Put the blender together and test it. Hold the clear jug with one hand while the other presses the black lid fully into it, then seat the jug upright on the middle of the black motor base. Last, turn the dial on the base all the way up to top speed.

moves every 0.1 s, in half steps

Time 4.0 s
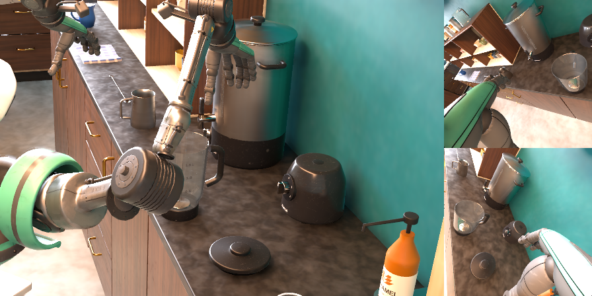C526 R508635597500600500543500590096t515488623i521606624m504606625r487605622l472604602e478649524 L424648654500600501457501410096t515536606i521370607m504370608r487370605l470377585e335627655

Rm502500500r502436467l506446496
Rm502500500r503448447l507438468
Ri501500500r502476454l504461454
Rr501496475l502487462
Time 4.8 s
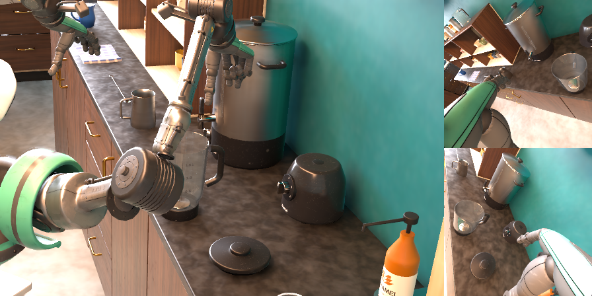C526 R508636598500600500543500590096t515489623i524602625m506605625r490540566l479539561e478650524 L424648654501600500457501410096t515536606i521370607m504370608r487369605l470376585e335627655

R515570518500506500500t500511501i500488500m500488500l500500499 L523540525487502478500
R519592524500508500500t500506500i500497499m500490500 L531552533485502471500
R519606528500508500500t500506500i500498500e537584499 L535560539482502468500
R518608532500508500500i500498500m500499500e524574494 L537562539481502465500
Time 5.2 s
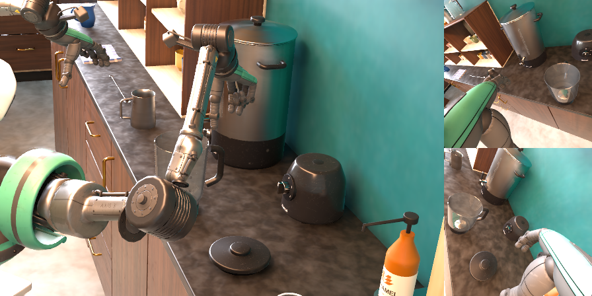C526 R511653602500600500548500588077t515500624i524592625m506592625r490540566l479539560e485664523 L431658660519598491456500410096t515536606i521370607m504370608r487369605l470376585e331634664

R518608532498508499500t500510501i500494501m500497500r500501498l500500498e501544481 L537562539480502463500
R517608530498510499500t500501500i500499500m500499500r500501500l501500500e482520468 L535562539480502463500
R518612526500510500500i500501500 L535564539482502463500
R520612527500510500500r500500501l500500501 L535564539482502463500
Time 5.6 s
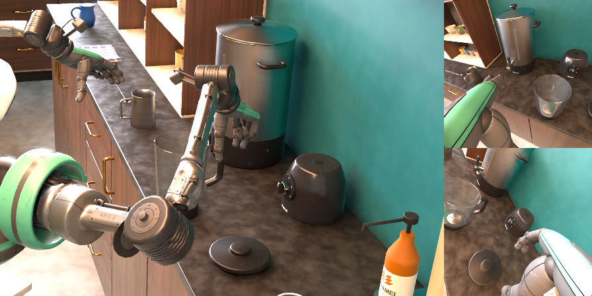C526 R515675608500600500553500585070t515505625i524589626m506590625r490541566l479539559e483670518 L439670667542588477454499411096t515536606i521370607m504370608r487369605l470376585e325646673

R522612527500508500500 L537566539481502465500
R522612527500508500500 L539566540479502464500
R522612527500510500500 L539566540479502464500
R522612527500510500500 L537566539482500463500e491568524
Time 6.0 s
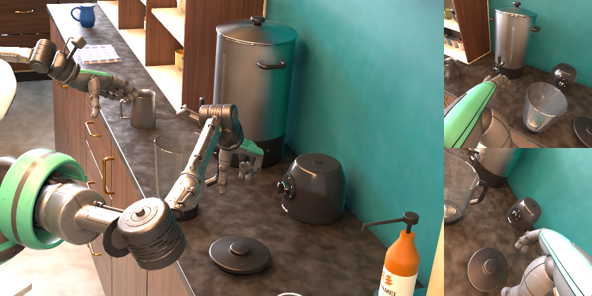C526 R520698614500600500558500581072t515503624i524590625m506590625r490541566l478539560e481670516 L448683675561571465452498412096t515536606i521370607m504370608r487369605l470376585e322660680

R519610528500510500500 L537566539482500463500e498566523
R519610528501510498500 L539566538482502463500
R519608524501508498500 L541566539480502463500
R515606518500506500500 L541568539480502463500
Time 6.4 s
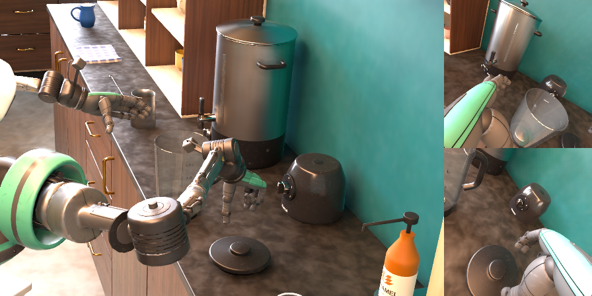C526 R524720619500600500563500577072t515503624i524590625m506590625r490541566l478539560e484670519 L456696682575549456450499413096t515536606i521370607m504370608r487369605l470376585e322675684

R508590512 L539576534479500464500
R502568505 L537588527481500465500
R500538500 L532598512482500468500
R499516497 L525602501484498473500
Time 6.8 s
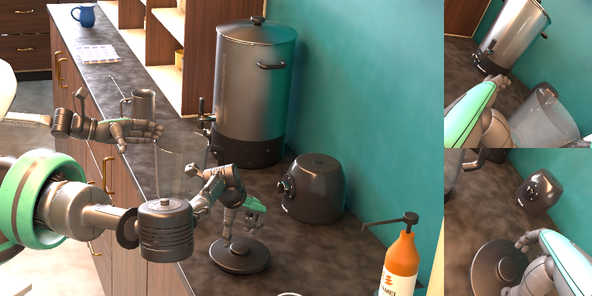C526 R525735621500600500565501576072t515503624i524590625m506590625r490541566l478539560e486672522 L464712686583524450448500414096t515536606i521370607m504370608r487369605l470376585e327700683

L518590496489498479500e520640452
L512568496491498484500
L508540496
L505516498497498497500
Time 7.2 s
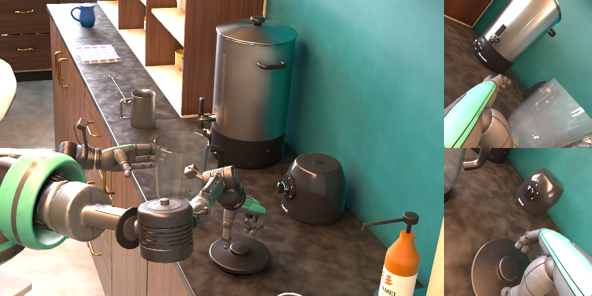C526 R525735621500600500565500576072t515503624i524590625m506590625r490541566l478539560e486671522 L467726685585511449449500414096t515536606i521370607m504370608r487369605l470376585e330721676

L502504501
hold
hold
R502514501 L519500490
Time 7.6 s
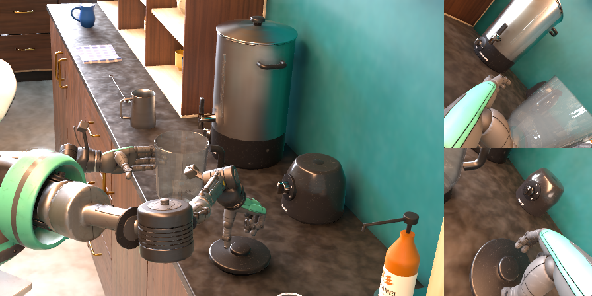C526 R525735621500600500565500576072t515503624i524590625m506590625r490541566l478539560e486671522 L467727685586511450449500414096t515536606i521370607m504370608r487369605l470376585e330722675

R504528500 L538500478
R506534500 L554502471e552532475
R504530500 L555502471
R503526499 L552506470
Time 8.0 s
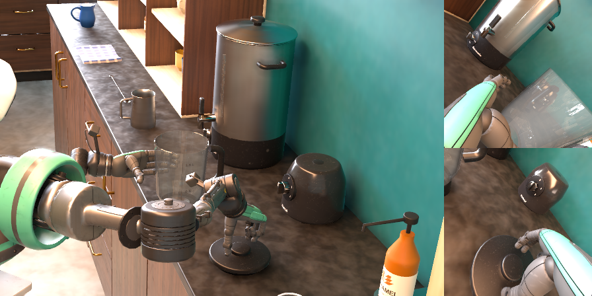C526 R526741621500600500565500576072t515503624i524590625m506590625r490541566l478539560e487672523 L476728681585511449449500414096t515536606i521370607m504370608r487369605l470376585e339727671

R499522497 L545504472
L539504476
L533502480
L521504489
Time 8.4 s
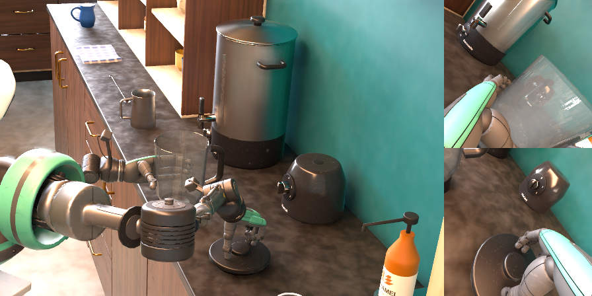C526 R526743621501600501565499576072t515503624i523590625m506590625r490541566l478539560e488672523 L484728675586511449449500414096t515536606i521370607m504370608r487369605l470376585e348729667

R500508500m501500501
hold
Rt500504500i500498500m501497501 Li500504503m500503503r500503502l501503504
Rt500506500i500495500m500495500 Li500506505m500505504r500505504l502505506
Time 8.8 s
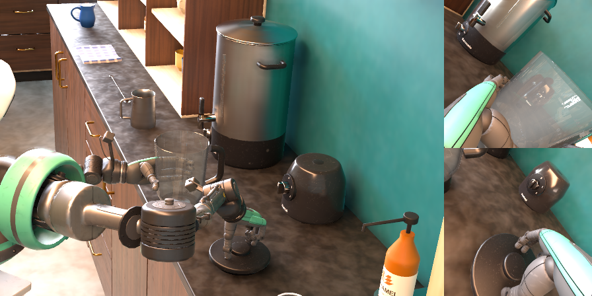C526 R526743621501600501565499576071t515504624i523589625m506589625r490541566l478539560e488673523 L485729675586511450449500414096t515536606i521372608m504371610r487371605l470378587e349730666

Lm500505505
Rt500506500i500495500m500495500 Li500505504m500505504r500504504l501505505
Rt500506500i500495500m500495500 Li500505504m500505504r500504504l501505505
Rt500506500m500495500 Li500505504m500506504r500504504l500505504
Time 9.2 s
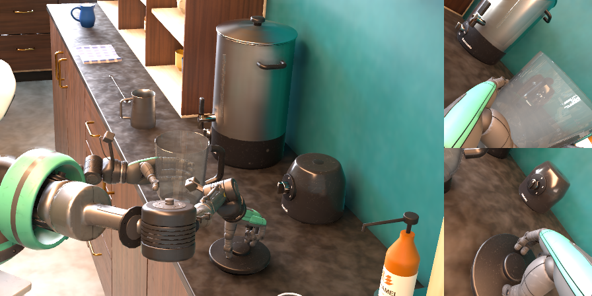C526 R526743621500600500565499576063t515508624i523586625m506585625r490541566l478539560e488673523 L485729675586511450449500414096t515536606i521379614m504377615r487376611l472385594e349730666

Rt500506500i500495500 Li500505504m500505504r500505504l500505504
Rt500506500i500495500m500496500 Lm500505503r500506504l500505504
Ri500495500m500496500 Li500500499m500505504r500506504l500505504
Rt500505500i500495500m500496500 Li500499499m500505503r500505504l500505504
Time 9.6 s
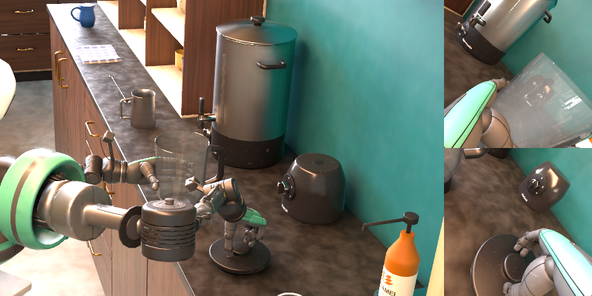C526 R526743621500600500565500576055t515511624i524584625m506580625r490541566l478539560e488673523 L485729675586511450449500414096t515536606i521381616m504382619r487383616l472391599e348730666

Rt500505500i500495500m500496500 Lt500496503i500504502m500501500r500505503l500500499
Ri500495500m500496500 Lt500492506i500508504m500502499
Rt500505500i500495500m500501500 Lt500488508i500511505m500503499
Ri500495500 L503498499i500508504r500503501l500499499
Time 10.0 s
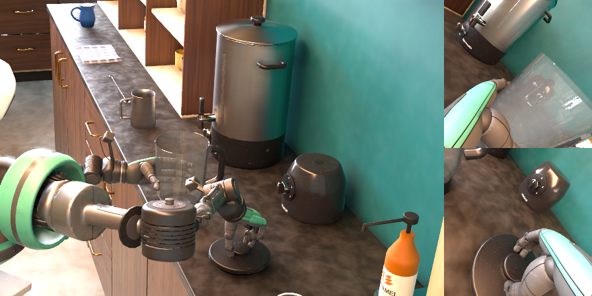C526 R526743621500600500565500576051t515514624i524581625m506578625r490541566l478539560e488673523 L485729675586511450449500414096t515532610i521383617m504383618r488385617l472392600e348730666

Rt500505500i500495500 Li500509504m500505502l499500500
Ri500495500
Ri500495500 Lr500503501
Rt501500500i500495500 Lt499493504
Ri500495500 Lt499495503i500508503m500504501l500499499
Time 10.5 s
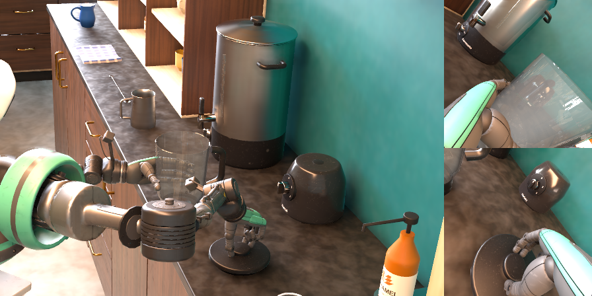C526 R526743621500600501565499576050t515514624i524578625m506579625r490541566l478539560e488673523 L485729675586511450449500414096t515532610i521384618m504384619r487386617l471393601e349730666

Ri500495500 Lt499500500i500505502m500502501r500502501
Ri500495500 Lt500501499i500504502
Ri499495500
Rt500501500i499495500 Li500503501m500501500
Ri499494500
Li500502501
hold
Rt501501500i500493499
hold
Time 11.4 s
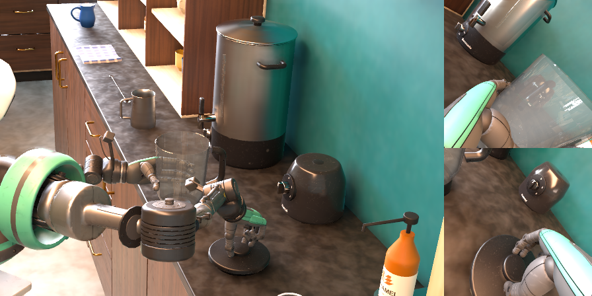C526 R526743621500600501565499576049t514512624i524575626m506579625r490541566l478539560e488672523 L485729675586511450449500414096t514535608i521384618m504384619r487387618l472394601e349730666

Ri500498499
Rt501509500i499496500m500497500r500500499l501500499 Lt501497502
Rt501516498i499493499m500494499r500500497l501500497
Rt502520498i499490499m500492499 L502500501500500500500
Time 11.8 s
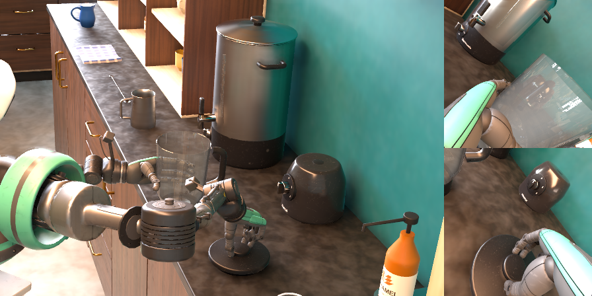C526 R526743621500600501565499576046t515515624i524575626m506576625r490541564l479539558e488673523 L485728675586511450449500414096t515535608i521384618m504384619r487387618l472394601e349730666

R499506497t502518497i499489498r500500497
R501482498t502519497i498487498m500494499r500500497l501501497
R500454500
R497416509500498500500t501518497r500500497 L500500500
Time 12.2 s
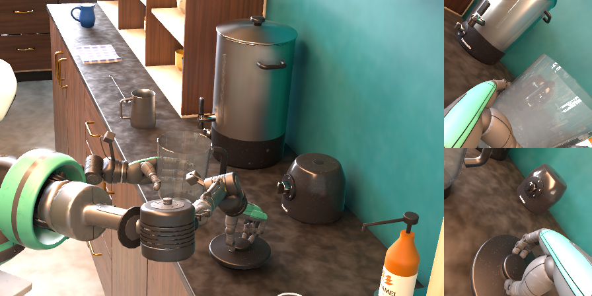C526 R526737621500600500565500576045t515515624i524575626m506576625r490540561l479540555e487672522 L485729675586511450449500414096t516535608i521384618m504384619r487387618l472394601e349730666

R487396519500496500500r500500497l500500498e500508496
R478388530500494500500
R473390539500492500500t502518497r500501497l500500498
R469392542500490500500
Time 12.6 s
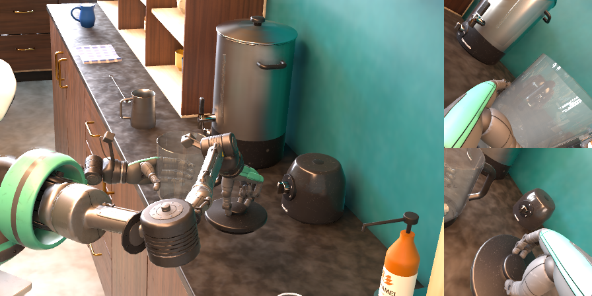C526 R521715627500600500561500579045t514515624i524574626m506576625r490541558l479540553e488674524 L485729675586511450449500414096t515535608i521384618m504384619r487387618l472394601e349730666

R469394544500490500500
R466396545500490500500r499501499l500501499
R464400551500490500500
R456410561500490500500
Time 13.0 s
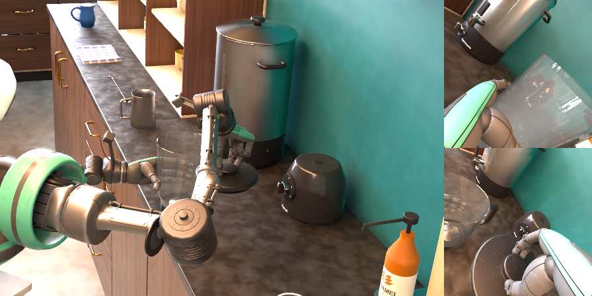C526 R514694637500600500555500583045t514515624i524574626m506576625r490542557l478541552e496681537 L485729675586511450449500414096t515535608i521384618m504384619r487387618l472394601e349730666

R448424572500490500500r500501499l500501499
R439446584498492499500
R434466591498492499500e510516634 Ll500497498
R428488595500494500500e499504613
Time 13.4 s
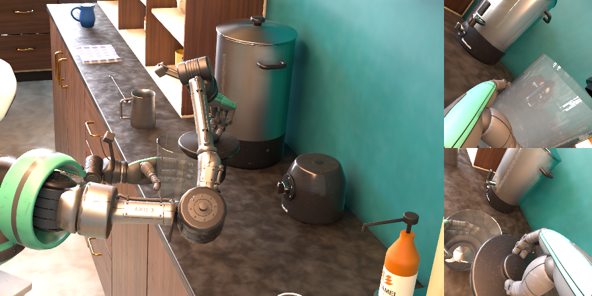C526 R502685653500600500550500586045t514515624i524574626m506576625r490543556l478542551e501689564 L485729675586510450449500414096t515535608i521384618m504384619r487387618l472393601e349730666

R429498593500494500500
R432506590500494500500 Lt500497502
R439508584501494498500
R454514562 Li499502501
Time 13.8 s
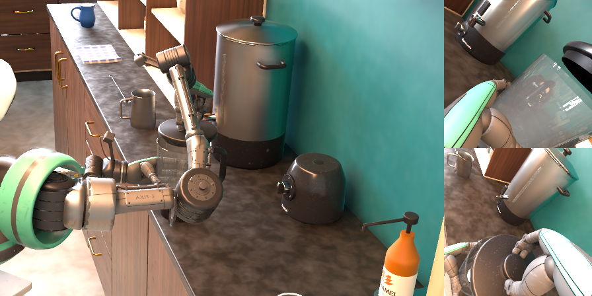C526 R489686671500600499547500588045t514515624i524574626m506576625r490543556l478542551e499689584 L485729675586510450449500414096t515535608i521384618m504384619r487387618l472392600e349730666

R472518536502498501500
R489516513 Lt500497502
hold
hold
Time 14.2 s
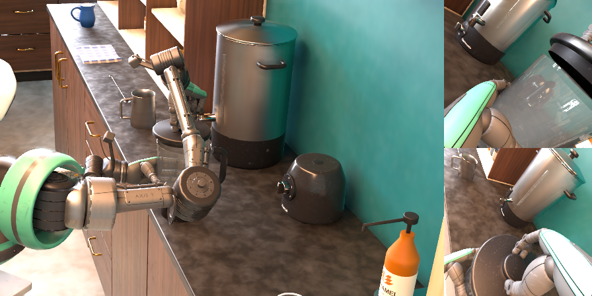C526 R487688674500600500547500588045t514515624i524574626m506576625r490543556l478542551e497690588 L485729675586511450449500414096t515534608i520384618m504384619r487387618l472392600e349730666

Li500502501
hold
R505504498 Lm500501501
R512512496502500501500
R513520494
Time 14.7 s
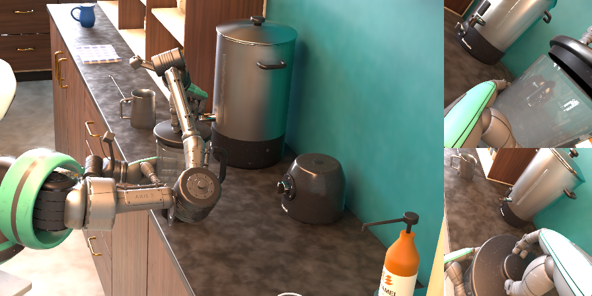C526 R488690674500600500547500588045t514515624i524574626m506576625r490543556l478542551e498691586 L485729675586511450449500414096t515534608i521384618m504384620r487387618l472392600e349730666

R508524496 Lt501498501m500502500
R503520499
R500512500
hold
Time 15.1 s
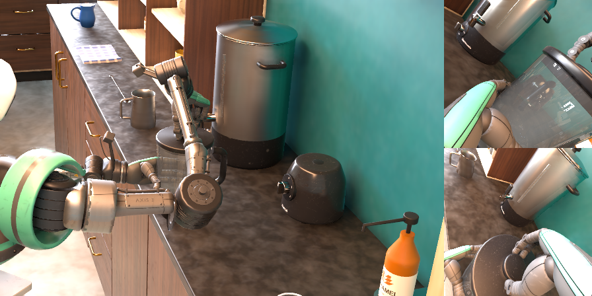C526 R489693674499600501547500588045t514515624i524574626m506576625r490543556l478542551e498693584 L485729675586511450449500414096t515534608i521384618m504385620r487387618l472392600e349730666

hold
R500506500
R500512500
R500520500
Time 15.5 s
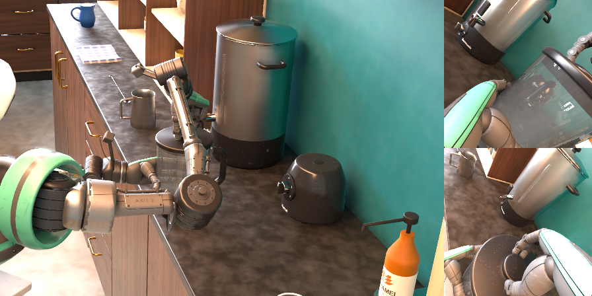C526 R489694674500600501547499589045t514515624i524574626m506575625r490543556l478542551e498693584 L485729675586511450449500414096t515534608i521384618m504385619r487387618l472392600e349730666

R503524499
R503530499
R504534501497500501500
R506534502
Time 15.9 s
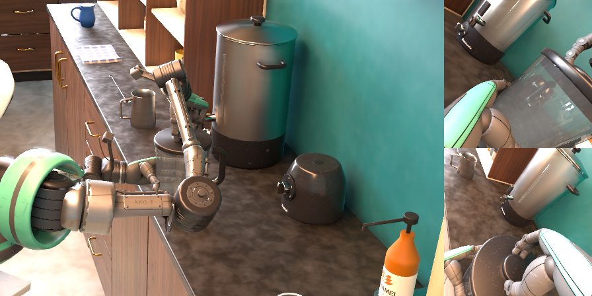C526 R488695673499600502546498589045t514514624i524574626m506575625r490543556l478542551e498694583 L485729675586510450449500414096t514534608i520384618m504385619r487387618l472392600e349730666

R506530502
R506518502
R504506501
R504504501 Lt503498502
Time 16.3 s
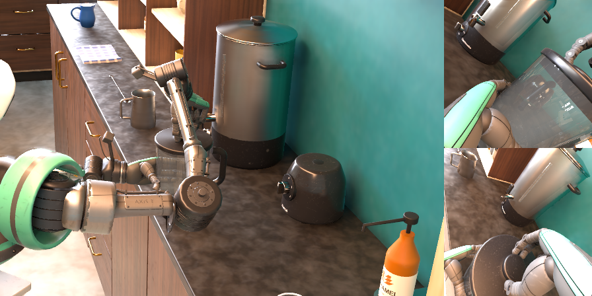C526 R489695673499600501546500589045t514515624i524574626m506575625r490543556l478542551e498694583 L485729675586510449449500414096t514534608i520384618m504385619r487387618l472392600e349730666

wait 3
Rt501510499i499495499m500497499 Lt499499500i500501500m500501500r501500500
Rt500499500i500499500m500499500 Lt500500499i500499500m500499500r500499500
Ri500501500m500501500 Lt501500500i500499499m500499499r500499499
Rt500499500i500502500m500502500 Lt501500501i500498499m500498499r500498499l500498498
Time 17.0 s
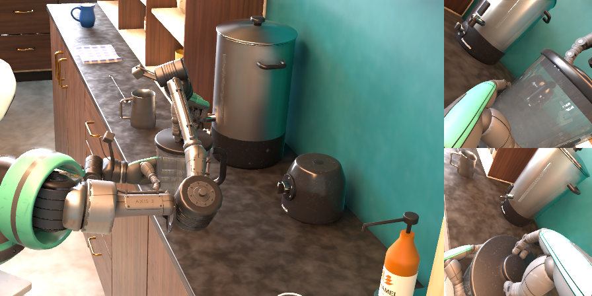C526 R489695673499600501547499589048t515512624i524574626m506575625r490543556l478542551e498693584 L485728675586510450449500414096t514535608i520383618m504384619r487386618l472392600e349730666

Rt500499500i500503500m500503500 Li500498498m500497498r500497498l500497498
Rt500498500i500504500m500503500 Li500496497m500496497r500497498l500496497
Rt500493500i500513500m500508500r500500503l500499503 Lt500501499i500491492m500490492r500492494l500494495
Ri500515499r500499504 Lt500501498i500489491m500488491r500488491l499491492
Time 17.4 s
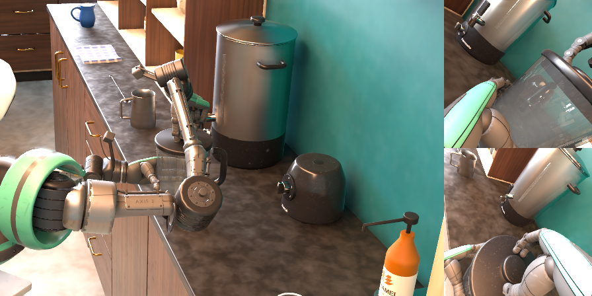C526 R489695673499600501547499589058t514508624i524581626m506581625r490542557l478541552e498694583 L485728675586511450449500414096t515535608i520377612m504377614r487380613l473388597e349730666

Rt501494500i500514499r500498507l501498506 Lt500502498l498489489
Rt501499500i500508499m500503500l500499504 Lr500492493
Ri500499500m501502501r500500504l500500503 Li501499499r500496496
Ri500495501m501503501r500500502l500500502 Lt500500499l499496496
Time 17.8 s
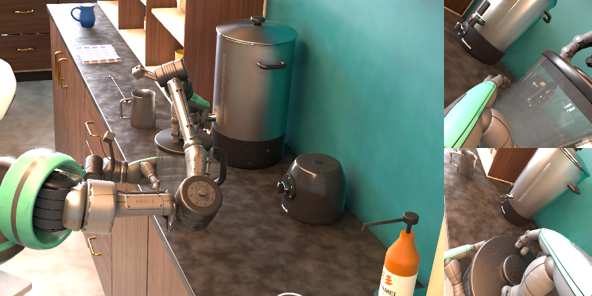C526 R489695673499600501547500588067t515505624i524590625m506584625r490541564l478540557e498694584 L485729675586511450449500414096t515536607i521371607m503370609r487370605l471379589e349730666

R504490500t500503500m501502501r500500503l501499503 L489498507l499496496
R511466500t500506500m500499500r500499502l501499502 L470496519l499496495
R522448498502502505500t500512500i500496500m500494499r500500499l501500499 L448492532
R537448492507504515500t501517499i499493500m499490499r500500497l501500497 L427486541499502497500
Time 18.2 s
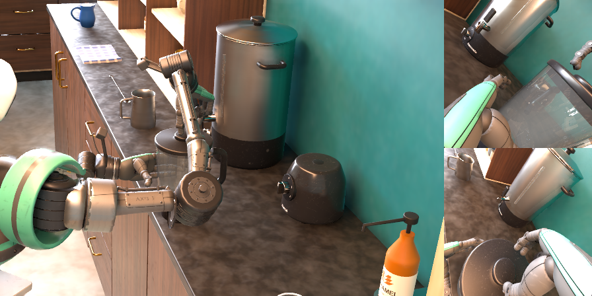C526 R492688673497600502547500588055t515513624i524584625m507582625r490540565l479539558e498691585 L478727679586511450449500414096t515536606i521371607m503370608r487370605l470376585e343729669

R547464490514506526500t500503500i500496500m500497500r500500501l500500501 L416476543496504492500
R552486487518508532500t499500500m500500501l500500502 L414466543493506489500
R551502489517508534500t499494501i500499500m500502501r500500502l500500502e510510457 L417460540490508486500
R551510489517508534500e509514454 L422458537489508483500
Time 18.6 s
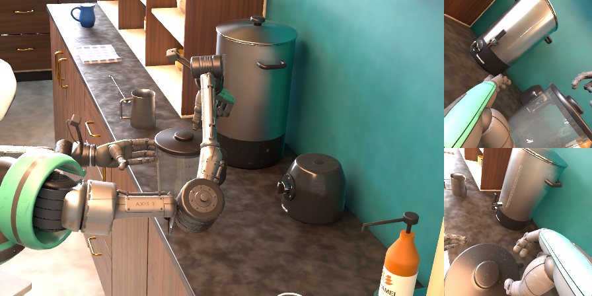C526 R501685671475596514551501586050t515515624i524581626m506580625r490540566l479539559e500692579 L461720688584501446446500416096t515536606i521371607m504370608r487370605l470376585e327718677

R550508491519508535500t500498500 L433464531490506486500
R549510488518510537500i500499500 L449472522493506489500
R549508488517510536500 L470482512
R549510488517510534500 L488492504499502497500
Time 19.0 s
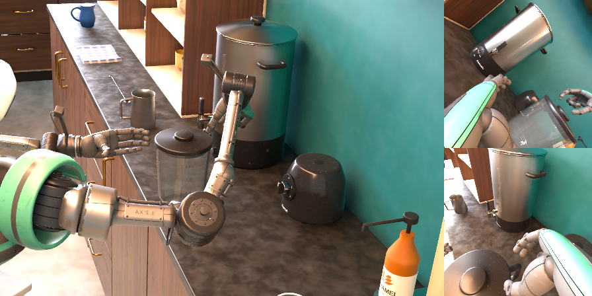C526 R510687670454585527556504583051t515514624i523580626m506580625r490540566l479539559e500696571 L452715692583494444444500417096t515536606i521371607m504370608r487370605l470376585e318709680

R548510490519510535500
R548512490519508535500
R547512490517508534500
R547512490517508534500
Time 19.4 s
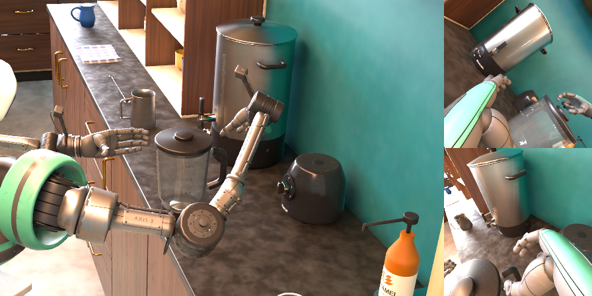C526 R519688668438567540560507580051t515514624i523579626m506580625r490540566l479539559e500699567 L452715692582493444444500417096t515536606i521371607m504370608r487370605l470376585e318709680

R544514491518510537500
R541518492518510537500
R534526494519508535500
R527534497520508533500
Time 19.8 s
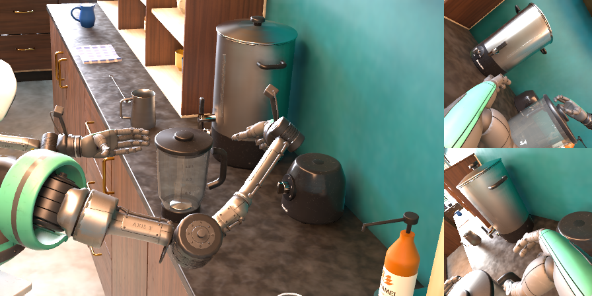C526 R527691667426544552562512578051t515514624i523579626m506580625r490540566l479539559e499704564 L452715691582493444444500417096t515536606i521371607m504370608r487370605l470376585e318709681

R515546501522506534500
R503556503522506532500
R495566507522506532500
R488572508524506532500
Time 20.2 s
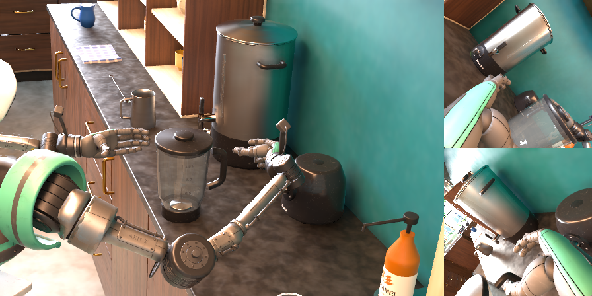C526 R527702669422518560562514577051t515514624i523579626m506580625r490540566l479539559e496714561 L452715691582493444444500417096t515536606i521371607m504370608r487370605l470376585e318709681

R486574510525506531500e465568496
R485572512524506528500e463564501
R486560510521504525500
R488548508515502518500
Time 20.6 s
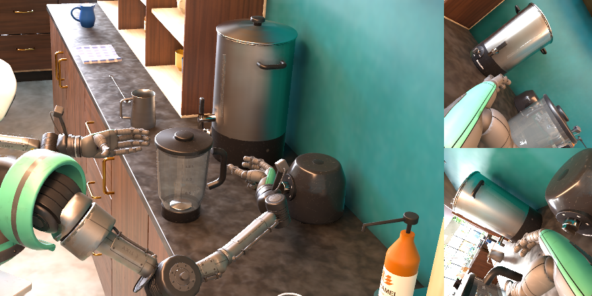C526 R525715671423493563562513577051t515514624i523579626m506580625r490540566l479539559e489727561 L452715691582493444444500417096t515536606i521371607m504370608r487370605l470376585e318708680

R494528504508502512500
hold
hold
R498498499
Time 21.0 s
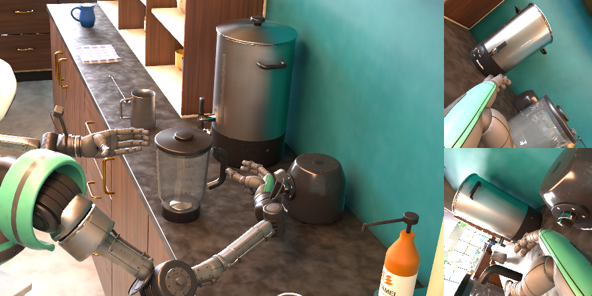C526 R524717671424489564562514577051t515514624i523579626m506580625r490540566l479539559e486731562 L452715691582493444444500417096t515536606i521371607m504370608r487370605l470376585e318708680

R497498501500500500500
hold
hold
Rt516508501i501510500m500504501r500500501
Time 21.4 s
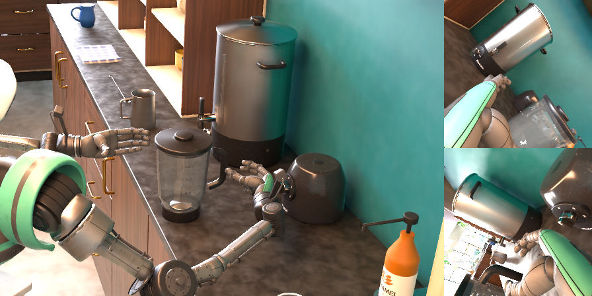C526 R524717671424489564562514577051t515514624i523580626m506580625r490540566l479539559e486731562 L452715692582493444444500417096t515536606i521371607m504370608r487370605l470376585e318708680

Rt541528494i502532494m500520502r500500517l501498505
Rt553550478i502547485m499543497r496526548l497507528
Rt539566461i502551474m498561482r490578547l487541544
Rt499568454i501534477r492598518l477576526
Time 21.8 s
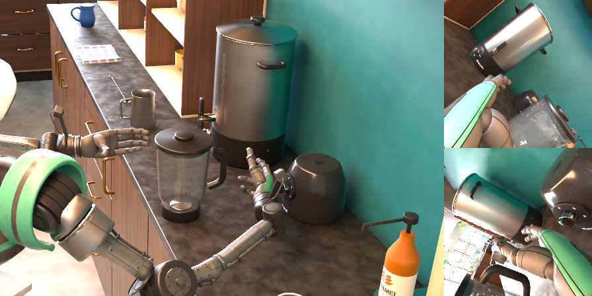C526 R524717671424489564562514577048t575570598i526633607m505633619r484585621l470556599e486731562 L452715692582493444444500417096t515536606i521371607m504370608r487370605l470376585e318708680

R501500498t485546467i501516486m499526484r497577488l482573501
Rt488518487i500502498m500512490l493538490
Rt497503498i499491507m500503497r501512490l500512492
Rt503497502i498470515m500483509r501495503l501500500
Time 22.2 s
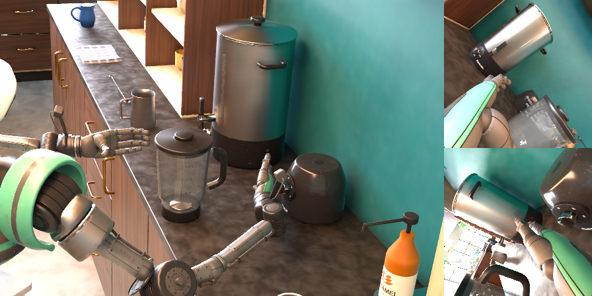C526 R524717671424489564562514577027t560601576i526636604m504649607r483642601l458615593e486731562 L452715692582493444444500417096t515536606i521371607m504370608r487370605l470376585e318708680

Rt504496503i497453509m500454514r502470513l504486505
Rt502497503i498455499m500446504r503447509l507466506
Rt504496501i499468491m500457495r503454499l508461498
Rm500477493r502468492l505473494
